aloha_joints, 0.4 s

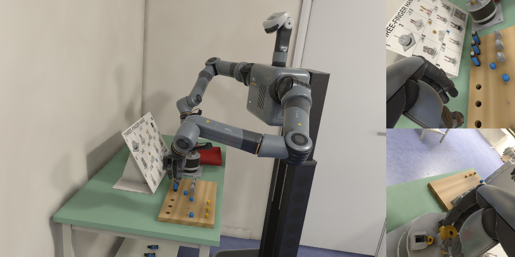R joints 62 82 -87 129 107 -37 -56, 388 -152 139, 0 0 -100, -13 99 0, 16, tips 12 32 123, 25 63 124, 6 65 124, -14 42 57. L joints 18 58 -17 103 89 -75 -51, 526 277 172, 0 0 -100, -26 97 1, 24, tips 17 -27 124, 25 -67 125, 6 -67 125, -13 -40 67. Torso joints 760. Base. Camera 691 1313 679, -20 -94 -29, -98 18 8
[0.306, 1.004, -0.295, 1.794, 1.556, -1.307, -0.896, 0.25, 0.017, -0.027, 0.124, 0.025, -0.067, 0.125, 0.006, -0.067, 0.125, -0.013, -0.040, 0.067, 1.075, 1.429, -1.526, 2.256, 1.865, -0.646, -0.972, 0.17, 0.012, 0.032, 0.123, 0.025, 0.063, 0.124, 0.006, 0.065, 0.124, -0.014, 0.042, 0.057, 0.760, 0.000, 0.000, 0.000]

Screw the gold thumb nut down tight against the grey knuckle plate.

[0.308, 1.002, -0.298, 1.788, 1.555, -1.307, -0.899, 0.25, 0.017, -0.027, 0.124, 0.025, -0.067, 0.125, 0.006, -0.067, 0.125, -0.013, -0.040, 0.066, 1.078, 1.499, -1.645, 2.361, 1.472, -0.436, -0.447, 0.01, 0.025, 0.064, 0.109, 0.024, 0.050, 0.120, 0.006, 0.050, 0.118, -0.013, 0.042, 0.057, 0.761, 0.000, 0.000, 0.000]
